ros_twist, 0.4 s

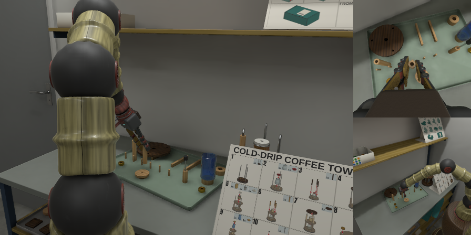R 709 108 940, 40 -31 -86, -63 -78 -1, 20. Base. Camera -361 -225 1397, 94 17 -28, 19 -98 2

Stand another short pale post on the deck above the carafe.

twist: {linear: {x: -0.021, y: -0.098, z: 0.087}, angular: {x: 0.00, y: 0.00, z: 0.00}}
gripper: {position: 0.010}
cmd_vel: {linear: {x: 0.000, y: 0.000}, angular: {z: 0.000}}
